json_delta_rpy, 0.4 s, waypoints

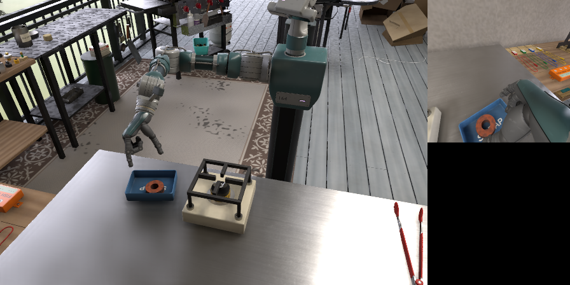R 604 -362 123, 35 44 -83, 79 -61 0, 58, tips 14 -3 124, 14 97 126, 6 43 74, -10 40 65, -21 39 58. Base. Camera 1265 81 736, -76 -25 -60, -29 96 -3

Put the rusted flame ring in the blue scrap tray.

{"arm": {"position": {"x": -10.3, "y": -13.5, "z": 29.2}, "rotation": {"roll": 0.0, "pitch": 0.1, "yaw": 0.0}, "thumb": {"thumb_x": 0.2, "thumb_y": -0.7, "thumb_z": 0.0}, "index": {"index_x": 0.1, "index_y": 0.3, "index_z": 0.0}, "middle": {"middle_x": 0.0, "middle_y": 0.0, "middle_z": 0.2}, "ring": {"ring_x": 0.0, "ring_y": 0.1, "ring_z": 1.1}, "little": {"little_x": 0.3, "little_y": 0.0, "little_z": 1.4}}}
